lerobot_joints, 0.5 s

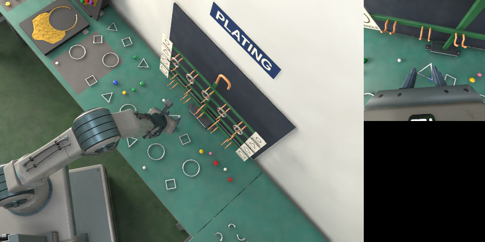R joints 82 44 10 116 -15 -16 -16, 258 -547 60, 32 -52 -79, -73 -67 14, 41. Torso joints 503. Base. Camera -181 -359 1485, 28 -15 -95, -21 -97 9
{"j1.pos": 82.2, "j2.pos": 44.3, "j3.pos": 10.4, "j4.pos": 115.6, "j5.pos": -14.9, "j6.pos": -15.9, "j7.pos": -16.3, "grip.pos": 37, "t1.pos": 502.8, "forward.pos": 0.0, "left.pos": 0.0, "turn_left.pos": 0.0}

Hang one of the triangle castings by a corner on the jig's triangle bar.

{"j1.pos": 92.4, "j2.pos": 47.1, "j3.pos": 7.5, "j4.pos": 120.8, "j5.pos": -24.2, "j6.pos": -46.0, "j7.pos": -19.4, "grip.pos": 27, "t1.pos": 502.8, "forward.pos": -0.1, "left.pos": 0.0, "turn_left.pos": 0.0}
